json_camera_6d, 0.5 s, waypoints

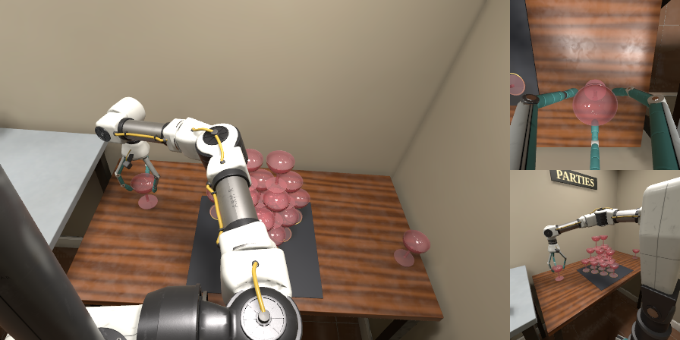R -381 48 1135, -8 71 71, -85 -41 32, 76, tips 0 -44 199, 39 22 199, -39 22 199. Base. Camera 1733, 7 -71 -70
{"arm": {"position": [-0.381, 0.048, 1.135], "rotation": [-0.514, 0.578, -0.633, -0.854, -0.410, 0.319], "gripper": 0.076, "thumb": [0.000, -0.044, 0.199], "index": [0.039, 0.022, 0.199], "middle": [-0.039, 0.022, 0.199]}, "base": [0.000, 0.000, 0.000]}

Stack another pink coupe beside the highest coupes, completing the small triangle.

{"arm": {"position": [-0.279, -0.050, 0.990], "rotation": [-0.515, 0.575, -0.636, -0.853, -0.411, 0.320], "gripper": 0.061, "thumb": [0.000, -0.041, 0.198], "index": [0.034, 0.020, 0.199], "middle": [-0.034, 0.020, 0.199]}, "base": [0.000, 0.000, 0.000]}
